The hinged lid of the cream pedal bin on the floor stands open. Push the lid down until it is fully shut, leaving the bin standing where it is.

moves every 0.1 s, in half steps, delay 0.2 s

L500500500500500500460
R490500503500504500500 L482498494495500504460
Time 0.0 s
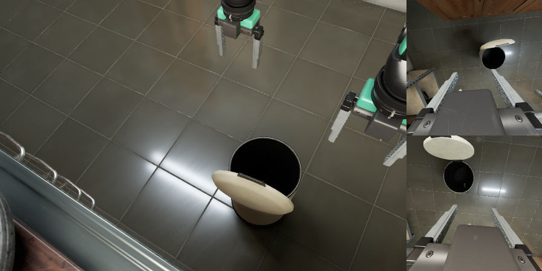C561 R505651385500600500415500552080e514546428 L551625310500600500415500552080e573521347

R474500508500512500500 L456498485487500508460
R459500512500518500500 L428494479480502513460e492530534
R451500516500522500500 L417490478477502518460e498546550
R450500518500524500500 L411488482477502521460e497542548
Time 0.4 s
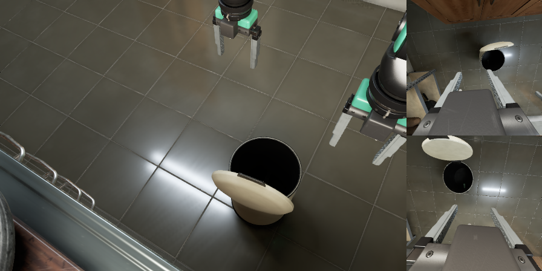C561 R503651386500600500416500555080e514546428 L547625308498600496415500552053e572520347

R447500521500524500500 L407482484476502522468
R438500526500530500500 L389474485473502527500
R429500535502534501500 L369462492469502532500
R423500543502538501500 L357448501469504539500
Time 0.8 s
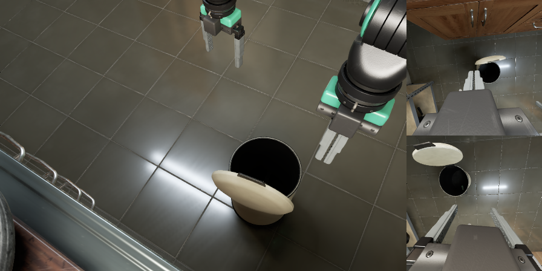C561 R494651389501600500424501565080e511546429 L533623305487598484415498553000e571526354

R422500544502538501500 L357440511469504542500
R433500543500534500500 L376438520474504538500
R447500538500528500500 L401446523481504533500
R467500525500518503500 L438464516
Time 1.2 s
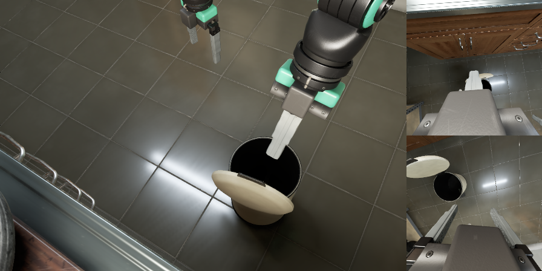C561 R483651395501600500439500579080e507546431 L511615305468589468418491556000e570531362

L468482509493502512500
hold
hold
hold
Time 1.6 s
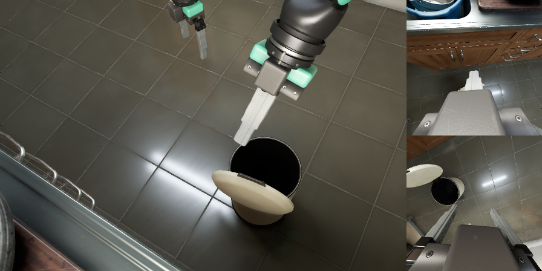C561 R477651399500600500447500585080e505546433 L501609308458583463420485557000e570535368

hold
R500502500
R500508500e497506498 L500506500e500506497
R500514500e498514499 L500514500e498514499
R500524500e498524499 L500524500e498524499
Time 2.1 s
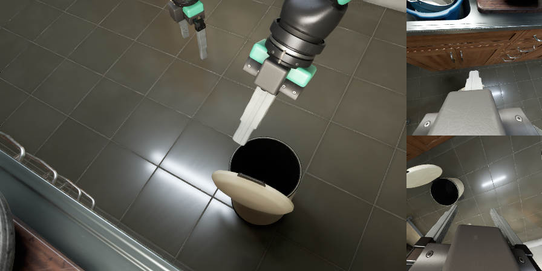C561 R477651399500600500448500585080e505546433 L501609308457582463420485558000e570535368

R500532500e500534500 L500534500e500534500
R500542500e500544500 L500542500e500544500
R498550499e497550498 L500550500e498550499
R498560499e493550492 L500558500e498550496
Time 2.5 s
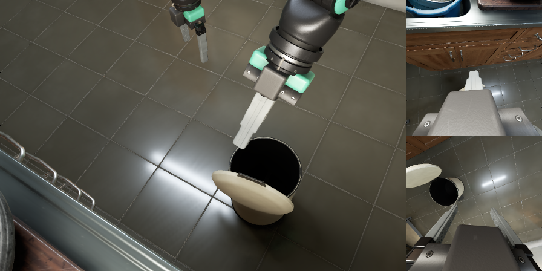C561 R477655399500600500448500585080e505549432 L501613308457582463420485558000e570538368

R498564499e488550486 L500564500e495548494
R500564500e490550487 L500564500e495548494
R500558500e495552494 L500560500e498550496
R502556501e498554499 L500556500e498552499
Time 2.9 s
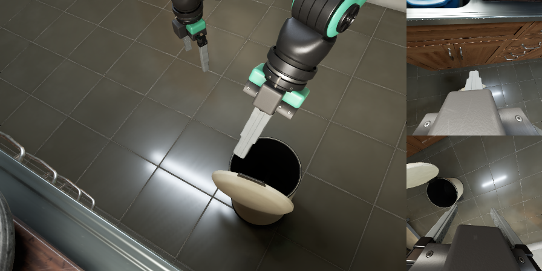C561 R477664399500600500447500585080e504557431 L501622308457582463420485558000e570545368

R500554500e500554500 L500554500e500554500
R500554500e498554499 L500554500e498554499
R500552500e500554500 L500552500e500554500
R500552500e502554501 L500552500e500554500
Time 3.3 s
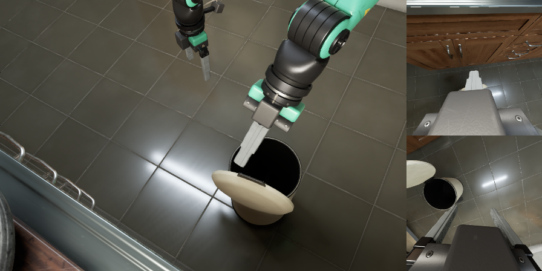C561 R477673399500600500448500585080e503565430 L501631308457582463420485558000e569554367

R500554500e498554499 L500554500e498554499
R500554500e498554499 L500554500e500554500
R500554500e498554499 L500554500e500554500
R498552499e500554500 L500552500e500554500
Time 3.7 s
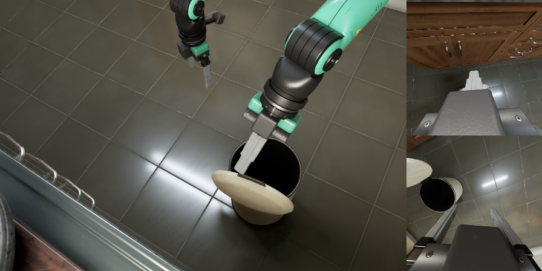C561 R477682399500600500448500585080e503574430 L501640308457582463420485558000e569562367

R500552500e500554500 L500552500e500554500
R500552500e500554500 L500552500e500554500
R500554500e500554500 L500554500e498554499
R500554500e500556500 L500554500e500554500
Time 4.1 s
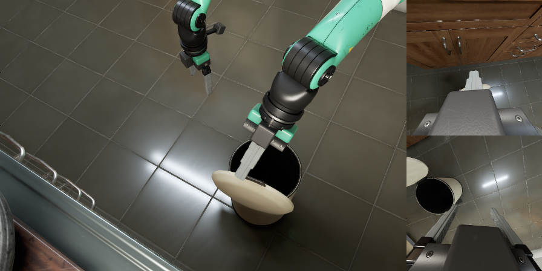C561 R477690399500600500448500585080e503582430 L501648308457582463420485558000e569571367

R500554500e500556500 L500554500e500554500
R500554500e500554500 L500554500e500554500
R500554500e500554500 L500554500e500554500
R500554500e500554500 L500554500e500554500
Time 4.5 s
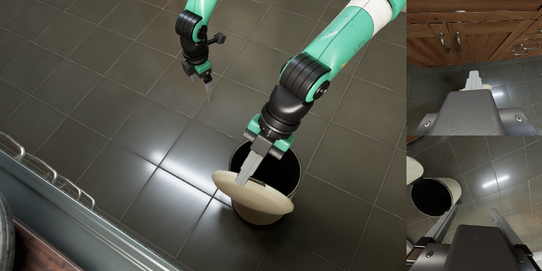C561 R477699399500600500448500585080e503591430 L501657308457582463420485558000e569579367

R500552500e500556500 L500552500e500554500
R500552500e500554500 L500552500e500554500
R500552500e502554501 L500552500e500554500
R500554500e498554499 L500554500e498554499
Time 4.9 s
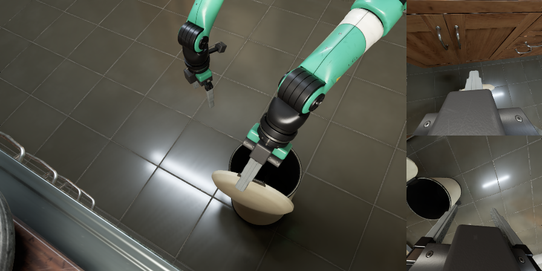C561 R477707399500600500448500585080e503599430 L501665308457582463420485558000e569588367

R500554500e500554500 L500554500e500554500
R500552500e500556503 L500552500e500554500
R500552500e500554500 L500552500e500554500
R500554500e498554499 L500554500e498552499
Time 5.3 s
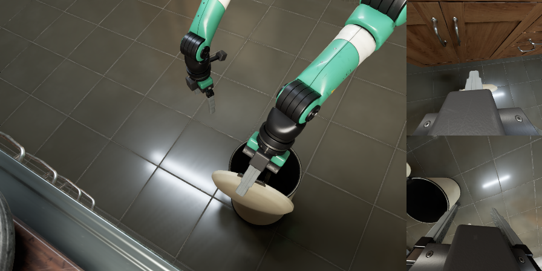C561 R477716399500600500448500585080e503608430 L501674308457582463420485558000e569596367

R500554500e498554499 L500554500e498554499
R500554500e500556500 L500552500e500556500
R500554500e502556501 L500552500e500556500
R500554500e502556501 L500554500e500556500
